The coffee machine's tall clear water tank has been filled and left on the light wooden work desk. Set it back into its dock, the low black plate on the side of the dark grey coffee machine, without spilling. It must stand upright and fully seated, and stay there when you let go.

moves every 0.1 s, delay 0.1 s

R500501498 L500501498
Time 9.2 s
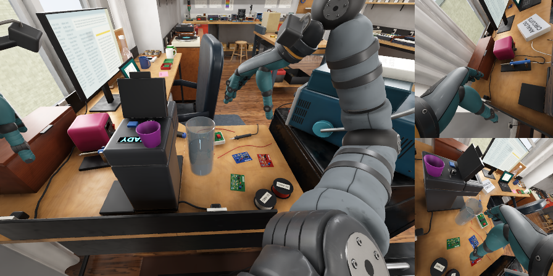C539 R527549344500600500426500567096t515488623i521606624m504606625r487607622l472604602e582554313 L416551312500600500574500433096t515512623i521394624m504394625r487393622l472396602e419536238

Rt500499499i500502499
Rt500492497i500509496m500505498r500503499
Rt498485492i500516491m500513492r500510495l499505497
Rt499480487i500522485m500519487r500513491l499511492
Rt500483486i500515488m500518486r500520485l498518484
Rt500490491i500511489l499514487
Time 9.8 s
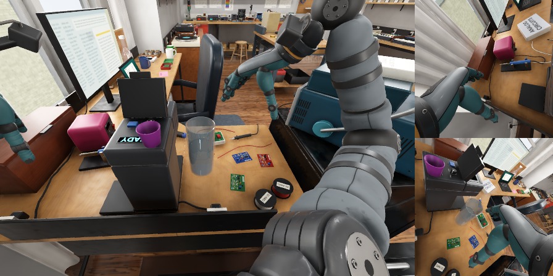C539 R527549344500600500426500567096t514474616i521619618m504618618r487615617l471609599e582554313 L416551312500600500574500433096t515512623i521394624m504394625r487393622l472396602e419536238

Rt501496495m500506495r500510492
Rl499504495
Ri500501499
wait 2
R500501499500501500500
R500502500l500502498
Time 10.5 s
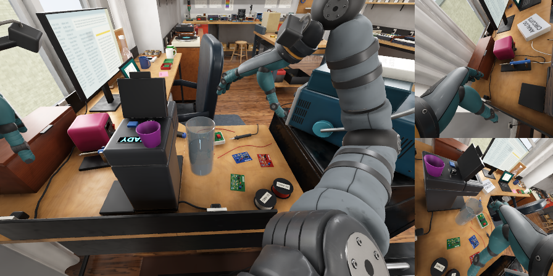C539 R527549344500600500426500567096t515464606i521630607m504630608r487630605l470623586e582554313 L416551312500600500574500433096t515512623i521394624m504394625r487393622l472396602e419536238

R500503501499501501500
R500503501499502501500
R500504501499503501500e496501504 Le502498501
R499505501499503501500e496501504
R499505502499503501500e496500503
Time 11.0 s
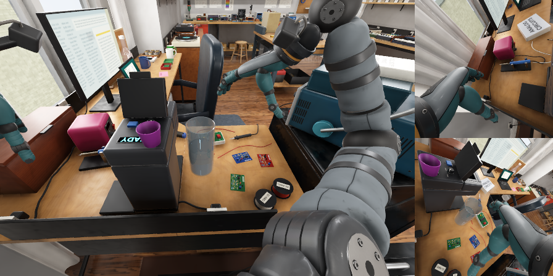C539 R527550345499600498429501570096t515464606i521630607m504630608r487630605l469625583e581555313 L416551312500600500574500433096t515512623i521394624m504394625r487393622l472396602e419536238

R499506503498503501500e496501504 Le502498502
R499506503498503501500e495502504
R498506503498504501500e497501503
R498508503498504501500e496501503
R497507503498504501500e496503503
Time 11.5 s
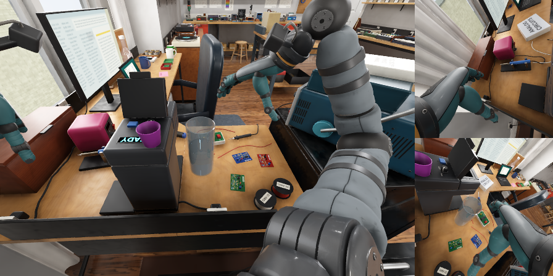C539 R526553347497600495433502574096t515464606i521630607m504630608r487630605l469625583e581557314 L416551312500600500574500433096t515512623i521394624m504394625r487393622l472396602e419536238

R496507504497504502500e494502505
R495508504497504501500e496502504
R494509504498504501500e494502505
R493509504498504501500e494502505
R493509503498504501500e494502505
